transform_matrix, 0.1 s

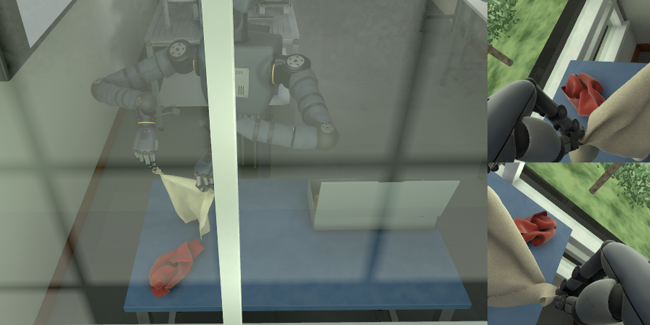R 475 -174 238, 3 3 -100, 96 29 4, 0, tips 16 41 125, 21 51 126, 5 40 122, -10 43 56, -22 42 51. L 517 37 234, 0 0 -100, -92 39 0, 0, tips 12 -40 125, 24 -46 124, 6 -52 126, -10 -43 56, -22 -41 51. Base. Camera 1652 571 1272, -75 -26 -60, -32 95 -2
right matrix: -0.290 0.956 0.033 0.475 0.957 0.290 0.027 -0.174 0.016 0.039 -0.999 0.238; gripper: 0.000; thumb: 0.016 0.041 0.125; index: 0.021 0.051 0.126; middle: 0.005 0.040 0.122; ring: -0.010 0.043 0.056; little: -0.022 0.042 0.051
left matrix: -0.387 -0.922 0.000 0.517 -0.922 0.387 -0.002 0.037 0.002 -0.001 -1.000 0.234; gripper: 0.000; thumb: 0.012 -0.040 0.125; index: 0.024 -0.046 0.124; middle: 0.006 -0.052 0.126; ring: -0.010 -0.043 0.056; little: -0.022 -0.041 0.051
base: 0.000 0.000 0.000

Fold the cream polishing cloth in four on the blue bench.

right matrix: -0.146 0.989 0.018 0.489 0.989 0.146 0.004 -0.163 0.001 0.019 -1.000 0.261; thumb: 0.019 0.071 0.111; index: 0.019 0.034 0.119; middle: 0.004 0.034 0.117; little: -0.021 0.041 0.051
left matrix: -0.326 -0.945 -0.001 0.513 -0.945 0.326 0.002 0.063 -0.001 0.002 -1.000 0.252; thumb: 0.019 -0.071 0.110; index: 0.019 -0.034 0.118; middle: 0.005 -0.037 0.117; little: -0.021 -0.041 0.052
